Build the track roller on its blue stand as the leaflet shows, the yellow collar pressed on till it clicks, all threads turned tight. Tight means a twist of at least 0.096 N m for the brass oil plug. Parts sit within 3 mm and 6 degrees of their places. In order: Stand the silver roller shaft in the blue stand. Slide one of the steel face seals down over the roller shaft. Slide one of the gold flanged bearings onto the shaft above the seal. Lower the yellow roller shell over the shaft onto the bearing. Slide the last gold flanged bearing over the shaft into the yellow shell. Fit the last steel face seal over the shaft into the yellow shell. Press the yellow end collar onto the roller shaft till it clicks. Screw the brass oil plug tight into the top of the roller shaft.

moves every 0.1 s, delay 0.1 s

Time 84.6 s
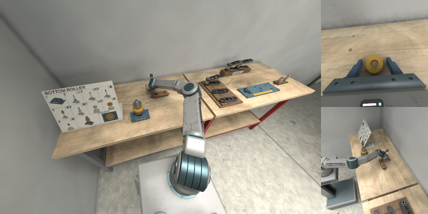C548 R479672465482572567596500527071e546601365

R500499500500500500493
hold
R500500500
hold
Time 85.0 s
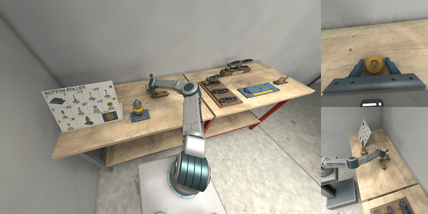C548 R479672465482572567596500527064e546601365

R500500500500500500460
R500500500500500500460
R500500500500500500490
R500500500500500500490
R500500500500500500490
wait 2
R499487496
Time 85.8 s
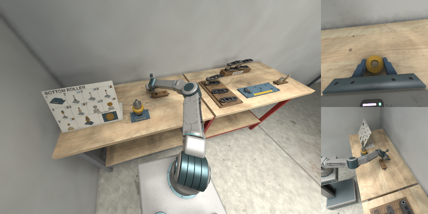C548 R479672465482572567596500527050e546601365

R498474490500499500500
R496464478500497500500
R494462467500496500500e518469489
R492462461500496500500
